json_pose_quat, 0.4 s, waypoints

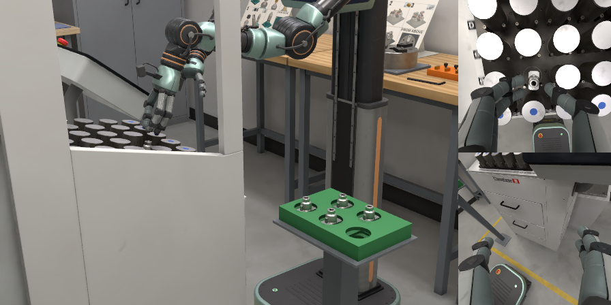R 372 -327 91, 65 50 -57, 53 -84 -12, 126, tips 0 -75 146, 12 74 147, -12 74 147. L 727 133 170, 44 -2 -90, -11 -99 -4, 31, tips 0 24 146, 12 -23 147, -12 -24 147. Base. Camera 1365 1428 620, -52 -78 -35, -83 56 -3
{"right": {"position": [0.372, -0.327, 0.091], "rotation": [0.179, -0.859, -0.221, -0.427], "gripper": 0.126, "thumb": [0.000, -0.075, 0.146], "index": [0.012, 0.074, 0.147], "middle": [-0.012, 0.074, 0.147]}, "left": {"position": [0.727, 0.133, 0.170], "rotation": [0.005, -0.973, 0.059, -0.224], "gripper": 0.031, "thumb": [0.000, 0.024, 0.146], "index": [0.012, -0.023, 0.147], "middle": [-0.012, -0.024, 0.147]}, "base": [0.000, 0.000, 0.000]}

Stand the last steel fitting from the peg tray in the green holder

{"right": {"position": [0.372, -0.327, 0.092]}, "left": {"position": [0.733, 0.133, 0.142], "rotation": [0.006, -0.973, 0.055, -0.223], "thumb": [0.000, 0.025, 0.146], "index": [0.012, -0.024, 0.147], "middle": [-0.012, -0.023, 0.147]}}
